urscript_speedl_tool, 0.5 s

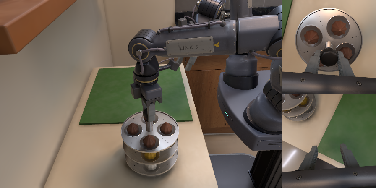R 142 416 770, -41 88 -23, -48 1 88, 48. L -4 442 517, 0 100 0, 33 0 -94, 34. Base. Camera 659, -4 58 81, 100 6 0

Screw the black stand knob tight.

speedl(in_tool([0.000, -0.001, 0.000, 0.00, 0.00, 0.00]), a=5) # right
rq_move(143) # right
speedl(in_tool([0.000, 0.001, 0.000, 0.00, 0.00, 0.09]), a=5) # left
rq_move(141) # left
set_base([0.000, 0.000, 0.000])
